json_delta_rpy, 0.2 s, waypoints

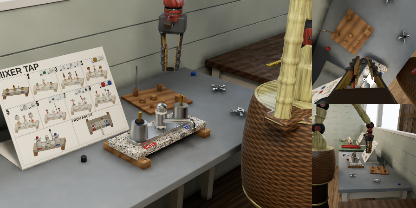R 536 120 201, -1 -1 -100, -75 -66 1, 27. Base. Camera -809 1242 810, 72 -57 -40, -60 -80 4

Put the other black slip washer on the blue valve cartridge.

{"arm": {"position": {"x": -17.6, "y": 7.4, "z": 0.4}, "rotation": {"roll": 0.4, "pitch": 0.1, "yaw": 10.0}, "grip": 0.00}, "base": {"forward": 0.0, "left": 0.2, "turn_left": 0.0}}
